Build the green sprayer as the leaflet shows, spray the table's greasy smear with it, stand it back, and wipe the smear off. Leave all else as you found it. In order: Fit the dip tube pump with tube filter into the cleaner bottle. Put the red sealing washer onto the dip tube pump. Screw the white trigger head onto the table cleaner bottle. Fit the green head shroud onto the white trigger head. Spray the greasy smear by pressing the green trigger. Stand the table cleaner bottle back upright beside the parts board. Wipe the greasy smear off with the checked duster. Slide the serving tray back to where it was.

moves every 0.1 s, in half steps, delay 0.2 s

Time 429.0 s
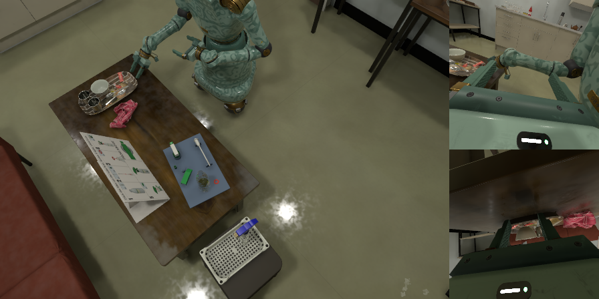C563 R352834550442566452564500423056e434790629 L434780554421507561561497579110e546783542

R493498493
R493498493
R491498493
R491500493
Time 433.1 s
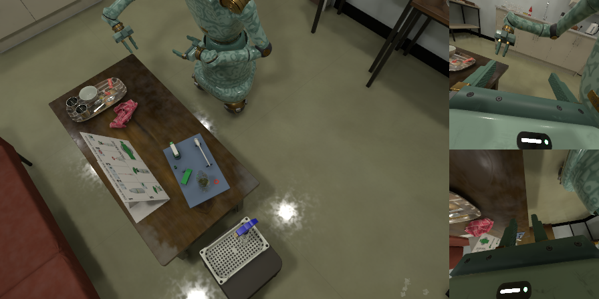C563 R360808572545577454571500571030e371762660 L434780554421507561561497579110e546783542

R502498500 B502511497
B502517495
L502498500 B503523494
B504528493
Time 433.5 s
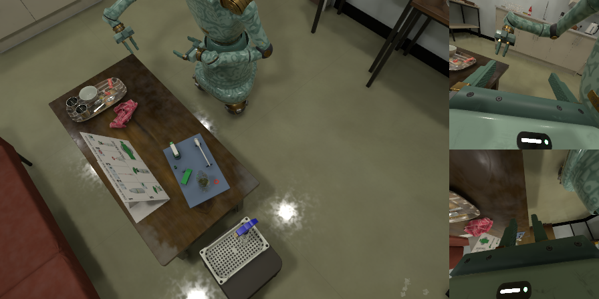C563 R361808570545576454571500570030e373762658 L435780552421507562561497579110e547783540

B505533492
B506538490
B507544489
B508548488
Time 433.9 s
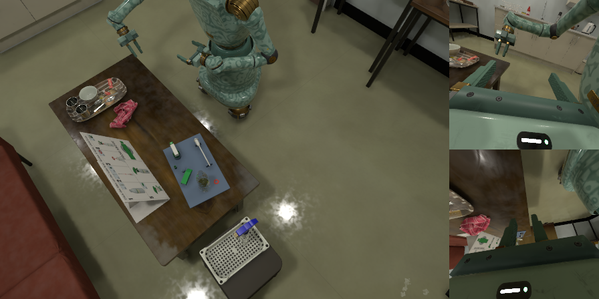C563 R368808563544577453573500569030e381762651 L442780542423507563563497577110e553783529

B509553486
B509557485
B509560485
B510563484
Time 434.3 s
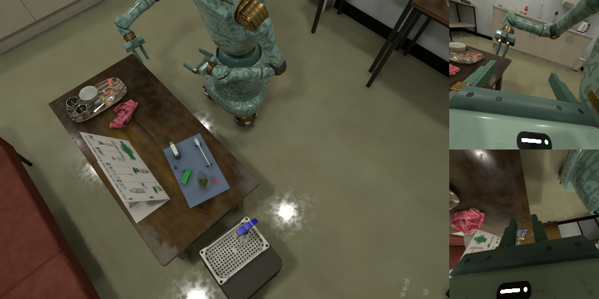C563 R379808550542577451575500566030e395762638 L452780526426507566566497575110e562783510

B511565483
B511567483
B511569483
B511571482
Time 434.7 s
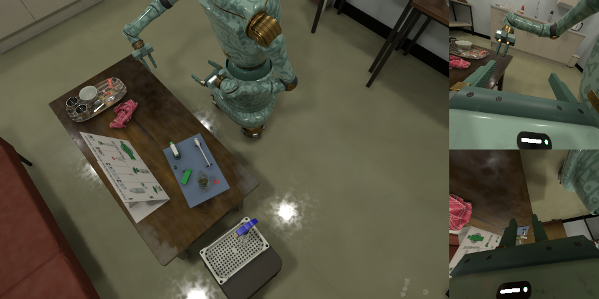C563 R393808532540577449579500562030e413762620 L464780505429507570570497571110e572783484

B512572481
B512572481
B512572482
B511571482
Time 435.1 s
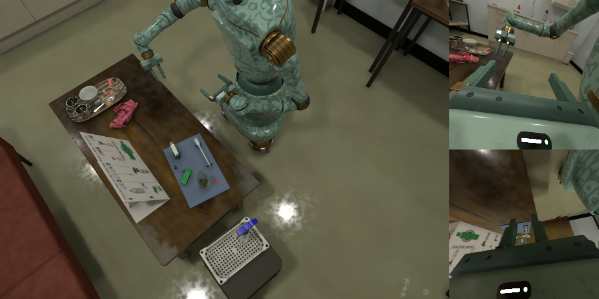C563 R407808512537577447582500557030e431762599 L477780481433507574574497567110e583783454

B511571482
B511569483
B511566483
B511564483
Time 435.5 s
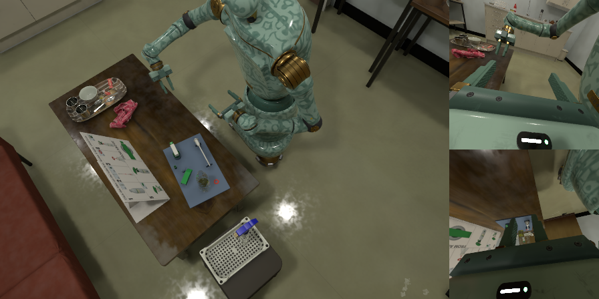C563 R420808491534577445585500553030e449762577 L488780457437507577577497563110e593783423

B510562484
B509558486
B509553487
B508549487
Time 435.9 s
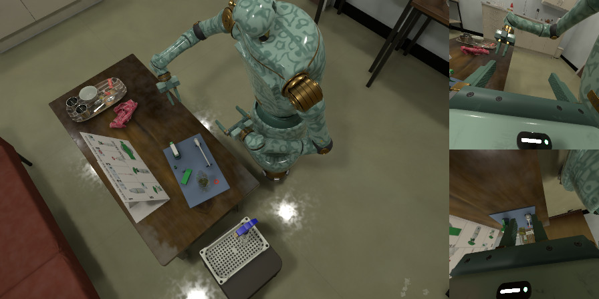C563 R430808472531577444587500548030e464762556 L496780434441507580581497559110e599783395

B507545488
B506541490
B505536491
B505531492
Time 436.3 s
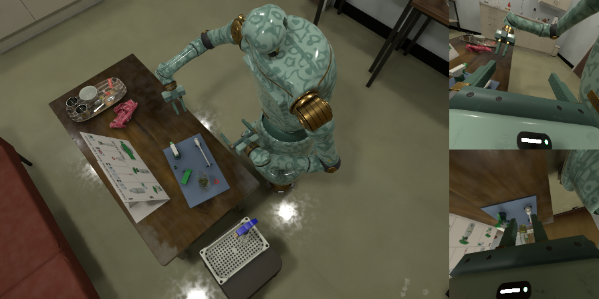C563 R437808457529577443589500545030e474762539 L502780417444507583583497556110e604783373

B504525494
B503519495
B502513496
B501508498
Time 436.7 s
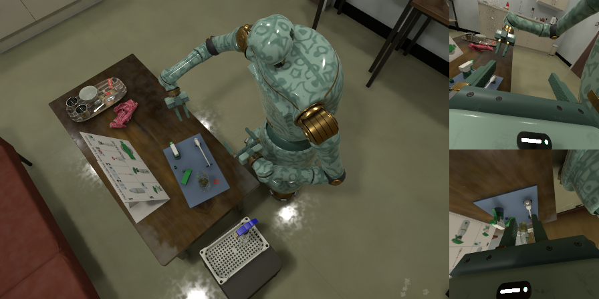C563 R441808448528577442590500543030e481762528 L505780406446507584584497554110e606783359

hold
hold
hold
R507518493500500500491 L489520485495488494460
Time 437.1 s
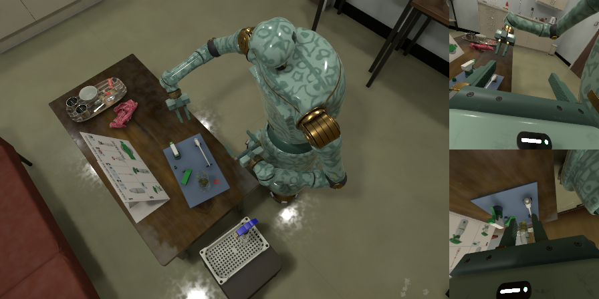C563 R442808446527577442590500543030e483762525 L506780404446507584584497554110e607783355

R515538485500498500500 L475544466489476487460
R520556478 L462570451482464478460
R522566474502498500500 L452588438480454474465e504506540
R522562472502498500500 L448598430477450472500e493512557
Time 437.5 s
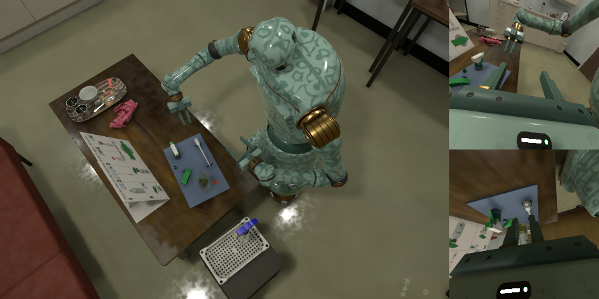C563 R444813444528576442590500544021e484764523 L502787399437516576577495564070e608783356

R520550472 L446602431475450470500e478516566
R516536475500500500500 L448598430475450470500e465516575
R512526479 L452592436477452472500
R507514487 L458582454482464479500
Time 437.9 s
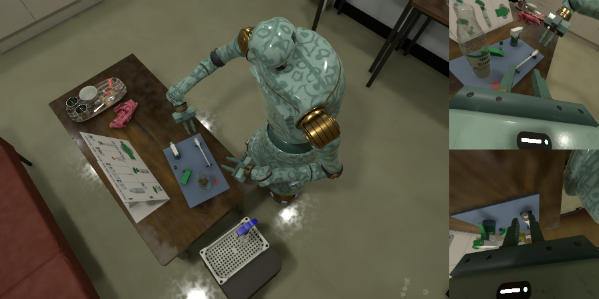C563 R448826438529577443589499545021e486771517 L490809385421542545548494588035e606785367

L463568471489476485500
L471552487493486493500
L478538498496494496500
L488520501
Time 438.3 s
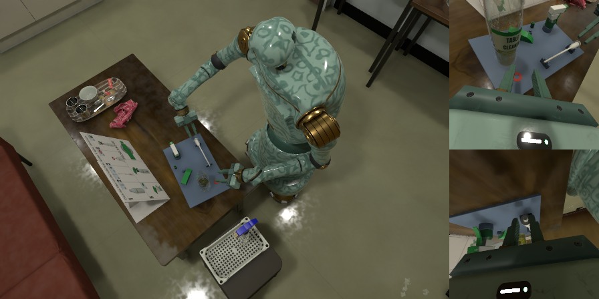C563 R449829436529577443590499545021e487773514 L481825376420556522526499597035e596788380

hold
hold
hold
hold
R505512493 L496516496
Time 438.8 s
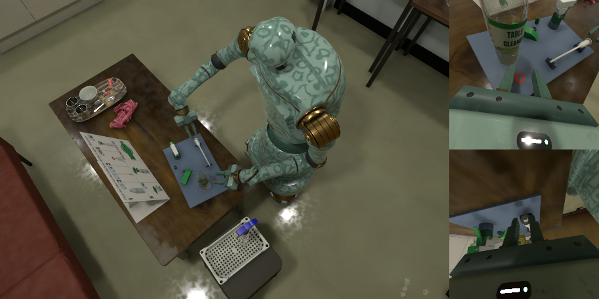C563 R449829436529577443590499545021e487773514 L479829376421557520524500597035e592789381

R509522487 L493532493
R511520483500498500500 L495532494
R509512485 L500524498
R505504492 L500512500
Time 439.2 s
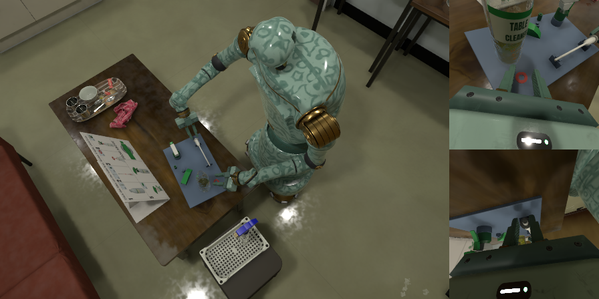C563 R451832434529577443589499545021e488774512 L478834375421558520524500597035e591789380

R504500496
L502504500
R500500500500500500479 L502504500500500500490
hold
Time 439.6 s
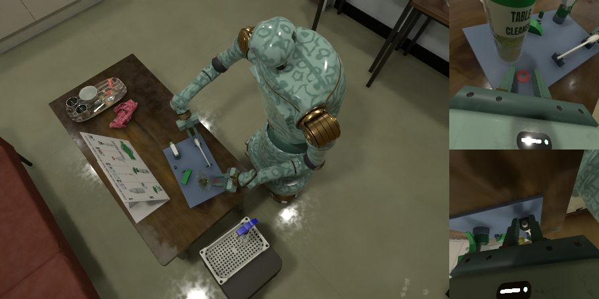C563 R452833432529577443589499545021e488775511 L478836375420557520524500597035e590789379

hold
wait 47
R500494500500500502500
R496470496501496506500
R485444491501490512500 L504498502
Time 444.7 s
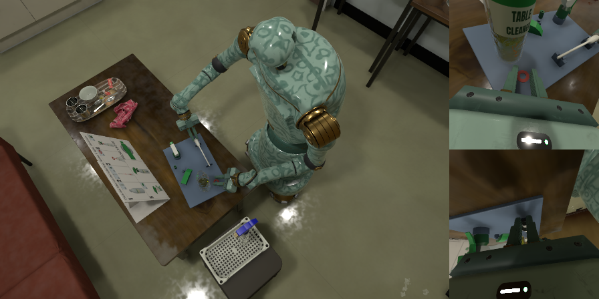C563 R452833432529577443589499545011e488775510 L478836375420557520524500597025e590789379

R466432479502474528500 L508472501
R447428467506460546500 L516442503500504498500
R442432457507454556500 L543420504500512500500
R444438453505452558500e460490455 L567408504500520500500e565486460
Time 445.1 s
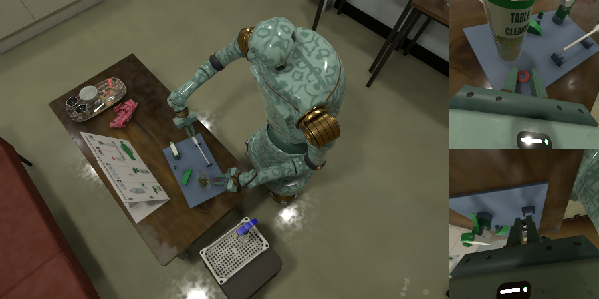C563 R448823430525581447584509554011e484772511 L478833375420557520524500597025e591789379

R450440452505452558500e468492455 L566394498500524500500
R456440452507452558500e470490456 L547388486502526500500
R461440449507452558500 L513386467502528500500
R467440449505452558500 L477390450502528500500
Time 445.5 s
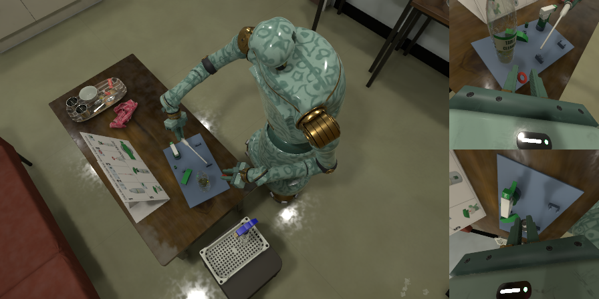C563 R435809420506590457549535580011e475769502 L490814375424558529536501593025e603787372

R474442450505450560500 L449404440500528500500
R480444452507450560500 L432418438500526500500
R484448453507452558500 L430432440502522500500e392474413
R488448453505452558500 L437448449502520502500e408472440
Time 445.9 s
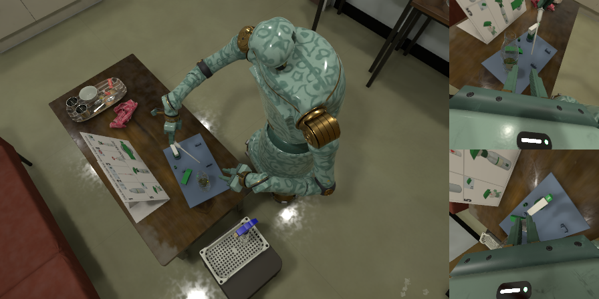C563 R428796409481589459498541591011e469766494 L487791365431558544554500584025e592785345

R494452456505452556500 L459484467500514502500
R498458460505452556500 L480516482
R501472468504456550500 L493518493
R502486476504464542500
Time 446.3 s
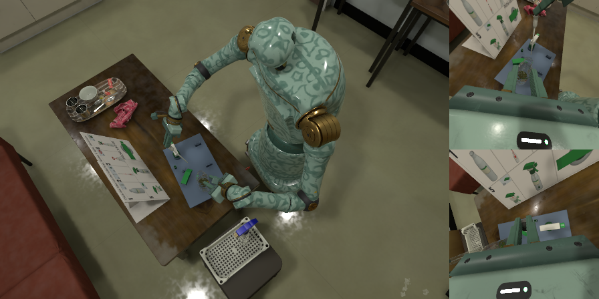C563 R425785399460579452450525583011e467765491 L474781355439557555566499575025e573779331

R501508486500476528500
R501524492499486516500 L500500500
R502520498
hold
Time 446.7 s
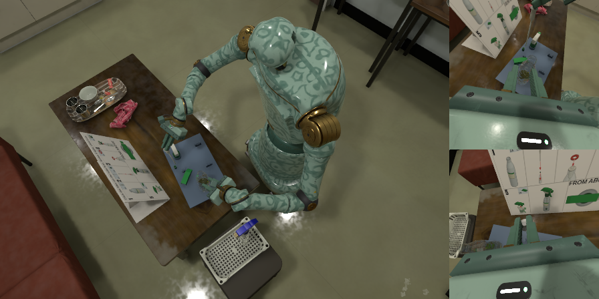C563 R425782393452566443425502566011e467765493 L473783354438557554566499575025e573779331

hold
hold
hold
hold
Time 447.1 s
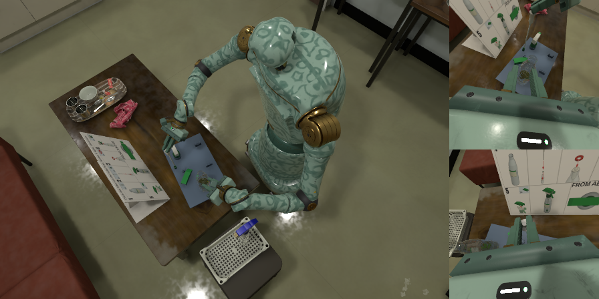C563 R425785393451565441423500564011e468765494 L473784354438557554566499575025e573780331

hold
hold
hold
hold
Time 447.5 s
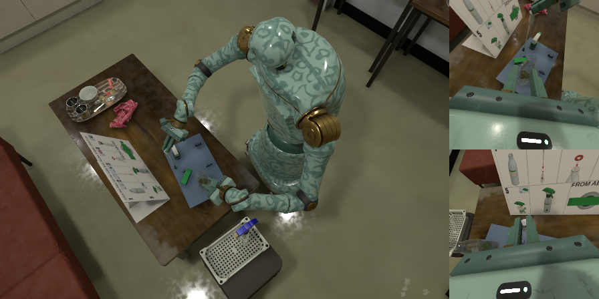C563 R425785393451565441423500564011e468765494 L473784354438557554566499575025e573780331

hold
hold
hold
R500502500 L502498500500500500540
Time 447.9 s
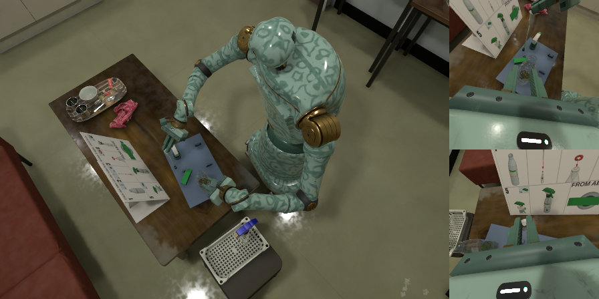C563 R425785393451565441423500564011e468765494 L473784354438557554566499575025e573780331

R500504502 L502498500500500500540
R502508502498500502500 L500500502500500500539
R502508502 L500500502
R502508502498500500500
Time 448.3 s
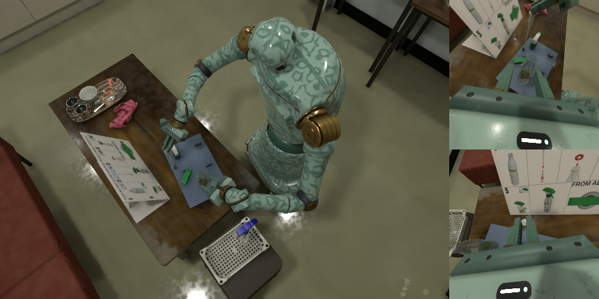C563 R425786393451565441423500564011e468766494 L473784353438557554566499575058e573780331

R500510502
R500510500
R502508500
R502508500
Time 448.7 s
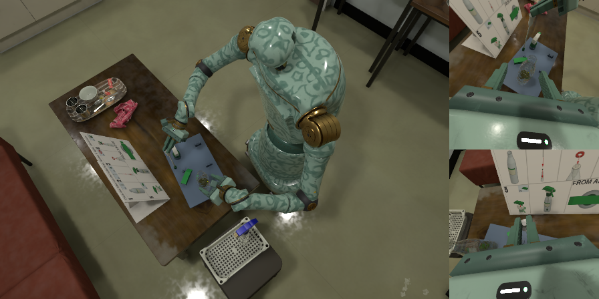C563 R425788393451564441423501564011e470766495 L473784354438557554566499575065e573780331

R502508500
R502508500
R502510500
R500514500
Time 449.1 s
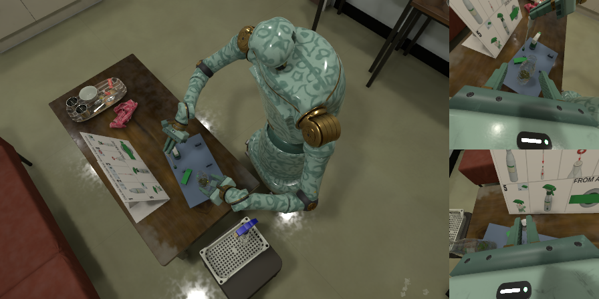C563 R425790393451563440423501564011e470767495 L473784354438557554566499575065e573780331

R500518502e510510499
R500520502
R500500500502500500500e494494501
R500500500502500498500e490492501
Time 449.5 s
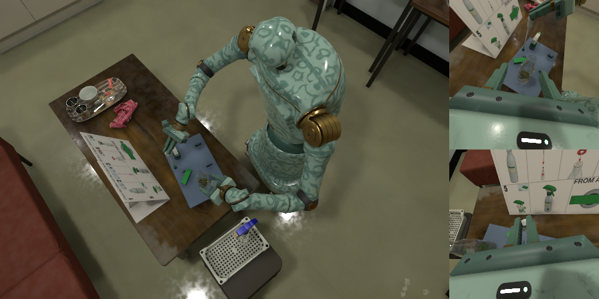C563 R425790393450562440423501564011e471768495 L473784354438557554566499575065e573779331

R498500500e496496498
hold
hold
hold
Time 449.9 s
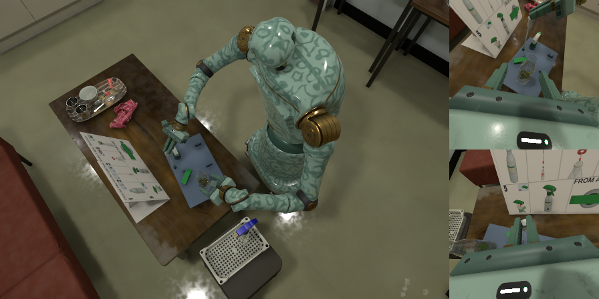C563 R425790393450563440423501564011e470767495 L473784354438557554566499575065e573780331

R506472499
R510442495502498498500
R524416482502496500500
R541404468500492500500
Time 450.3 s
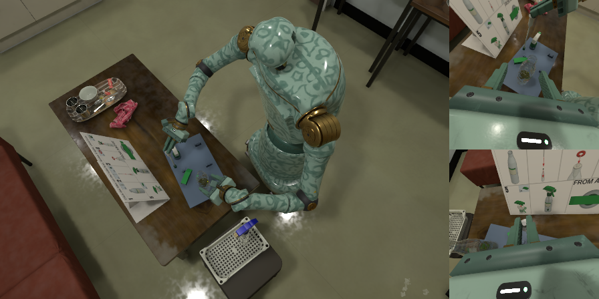C563 R426786393451563440423501564011e470767495 L473784354438557554566499575065e573780331

R553398459500490500500
R558400455500490500500e472474434
R564402452500490500500e475472426
R568408450500490500500e477464420
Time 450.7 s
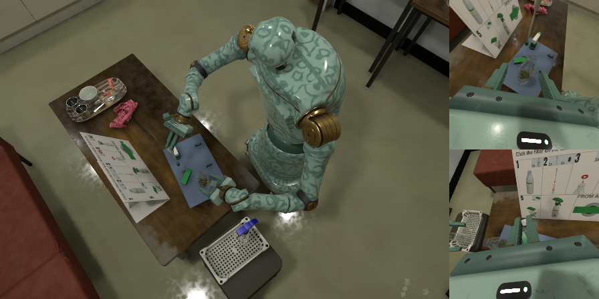C563 R435766386454563438419501559011e464761488 L473784354438557554566499575065e573779331

R573414445500490500500e482460413
R577424443500490500500
R574440447500490500500
R564456454500492498500
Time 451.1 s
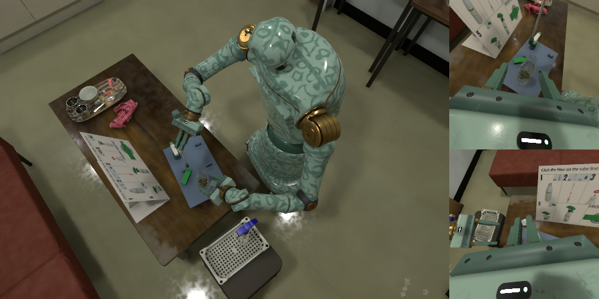C563 R450746374459563434415500553011e459754471 L473784354438557554566499575065e573780331

R545482468500494498500
R528502481
R513506491
hold
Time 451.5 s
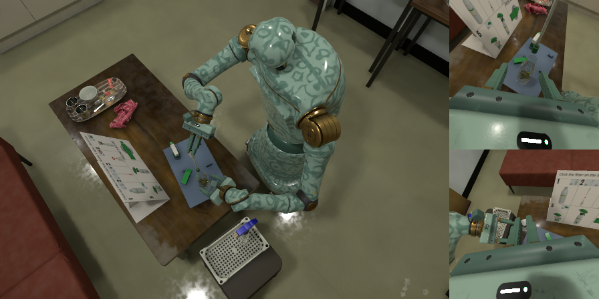C563 R462740366463564433413501549011e459747457 L473784354438557554566499575065e573780331

hold
R500500502
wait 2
R506506501500500502500
R510514503500500504500
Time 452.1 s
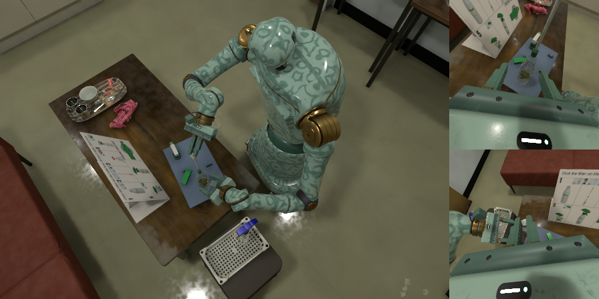C563 R463740365463564432413501549011e459748456 L473784354438557554566499575065e573780331

R508526503e511524507
R504536502e513530513
R502544502e514530519
R502552502e514532523
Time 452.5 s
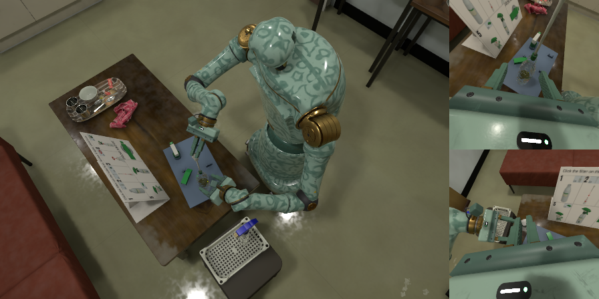C563 R464745365462563433413499548011e460750456 L473784354438557554566499575065e573780331

R500566500e516536527
R500580500e517540533
R502584502e519538534
R502578504e519534532
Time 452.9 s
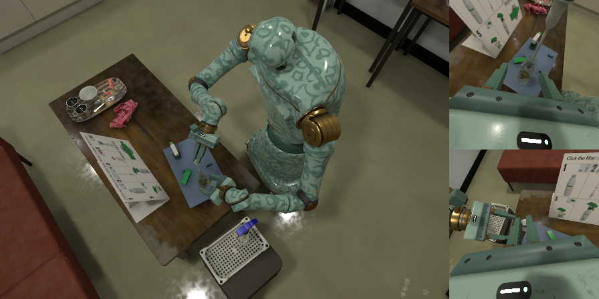C563 R464758365462564433413499549011e464757461 L473784354438557554566499575065e573779331

R502564502
R502550502
R502526502
hold
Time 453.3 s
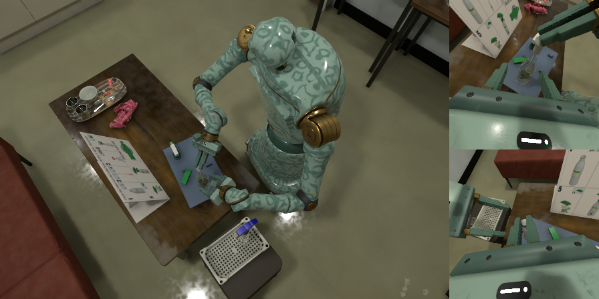C563 R465774365462563433413500549011e468765467 L473784354438557554566499575065e573780331

R500498500
R500498500
hold
hold
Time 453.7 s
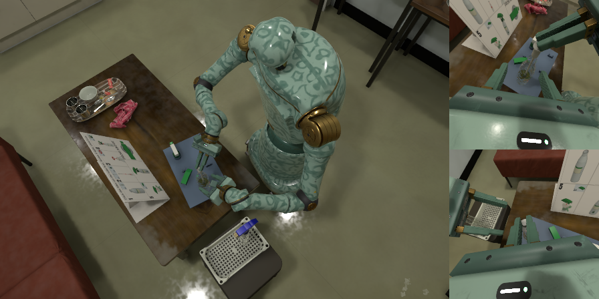C563 R465776365462563433413500549011e468766469 L473784354438557554566499575065e573780331

hold
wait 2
R502506500
R502514500
R500522500
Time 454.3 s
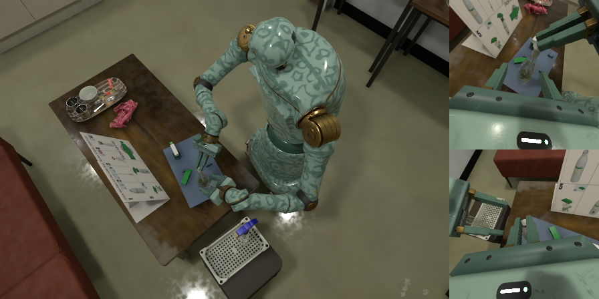C563 R465776365462563432413500549011e468766469 L473784354438557554566499575065e573780331

R500526500
R500528502
R500530502
R502528502
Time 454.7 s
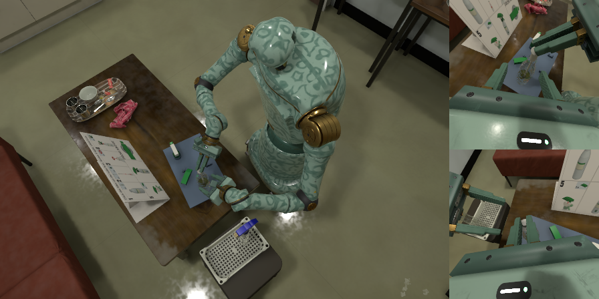C563 R465781365462563432413500549011e469767470 L473784354438557554566499575065e573780331

R502524502
R502514500
R502504500500500500521
R502500500
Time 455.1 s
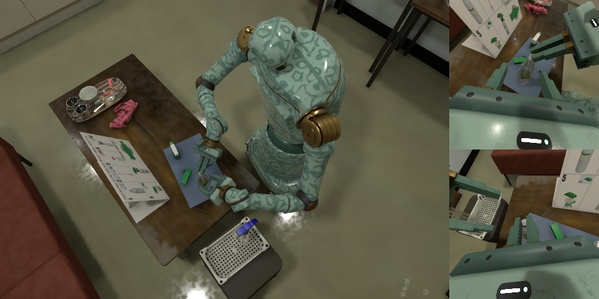C563 R465787365462563432413500549011e470768472 L473784354438557554566499575065e573780331

hold
hold
hold
hold
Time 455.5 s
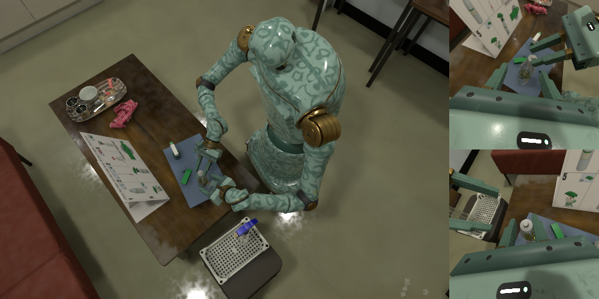C563 R465788365462563433413500549032e471769472 L473784354438557554566499575065e573780331

hold
hold
R512490523500498500500 L526500518500498500500
R522484548500494500500 L555502537500494498500
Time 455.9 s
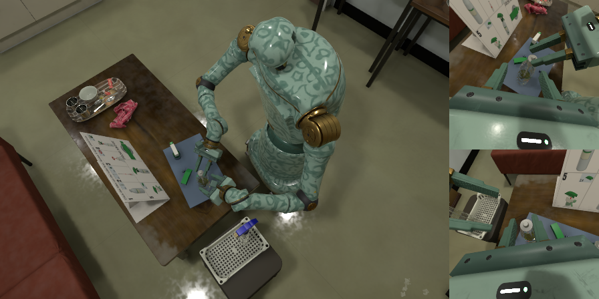C563 R465788365462563433413500549032e471769472 L473784354438557554566499575065e573780331

R527496574502484500500 L581502555498490498500e582516537
R526514592504476500500 L598506562498490498475e603512549
R527526604504468498500 L611516554498488498500e626500557
R529530606504466498500 L618526536498488498500e640482564
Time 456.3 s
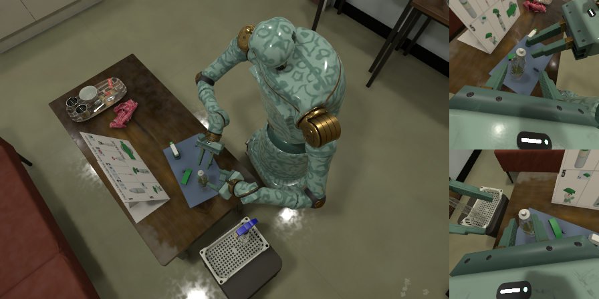C563 R469787375466564431410500543032e469768481 L483784361437558551562499578065e584782336

R527528598504468498500 L615542502500488496500
R521522582504472498500 L610556470500488496500
R516518563504478498500 L604564449498488496500
R510514545502484498500 L597566437498488496500e591434550
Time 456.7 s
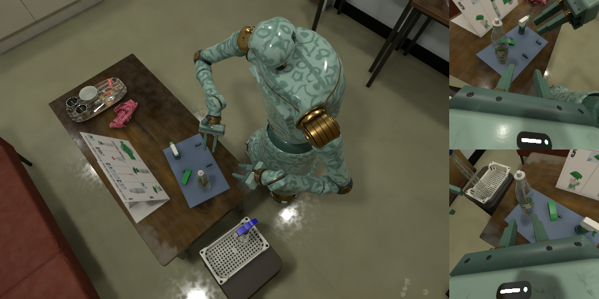C563 R475792397484566427402500521032e468759508 L508790368433560544555499584040e614778349

R504506524 L585562440498490498500e564446545
L574554447498490498500e545458532
L559542459498492498500e528470522
L542530470498494498500
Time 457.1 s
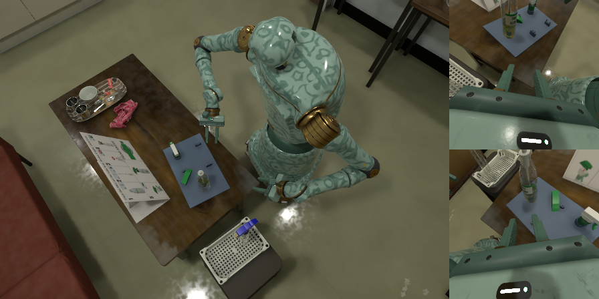C563 R477795407493567426400501510032e469752519 L529803356431561538548499588040e635764360

L523516484
hold
hold
hold
